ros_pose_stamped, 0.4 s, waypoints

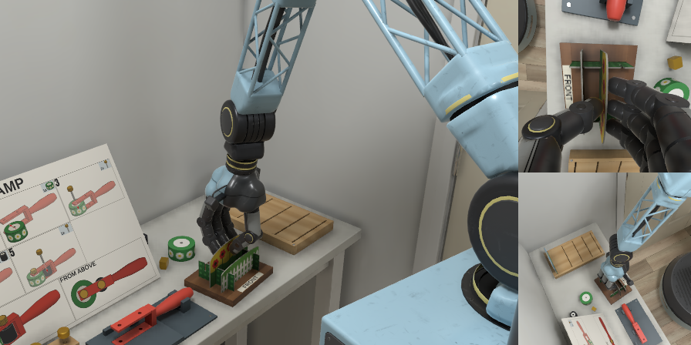R 700 -1 93, 12 4 -99, 93 33 13, 2, tips 0 -13 176, 30 11 178, 0 11 178, -30 12 178. Camera -268 657 812, 72 -54 -43, -59 -81 3
pose: {position: {x: 0.6999, y: -0.0007, z: 0.0929}, orientation: {x: 0.576, y: 0.815, z: 0.054, w: 0.038}}
gripper: {position: 0.0015}
thumb: {thumb_x: 0.0000, thumb_y: -0.0134, thumb_z: 0.1758}
index: {index_x: 0.0303, index_y: 0.0111, index_z: 0.1779}
middle: {middle_x: 0.0000, middle_y: 0.0114, middle_z: 0.1781}
ring: {ring_x: -0.0303, ring_y: 0.0118, ring_z: 0.1778}

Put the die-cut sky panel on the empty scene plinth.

pose: {position: {x: 0.7002, y: -0.0006, z: 0.0925}, orientation: {x: 0.576, y: 0.815, z: 0.054, w: 0.038}}
gripper: {position: 0.0121}
thumb: {thumb_x: 0.0000, thumb_y: -0.0191, thumb_z: 0.1758}
index: {index_x: 0.0303, index_y: 0.0155, index_z: 0.1779}
middle: {middle_x: 0.0000, middle_y: 0.0168, middle_z: 0.1781}
ring: {ring_x: -0.0303, ring_y: 0.0162, ring_z: 0.1778}
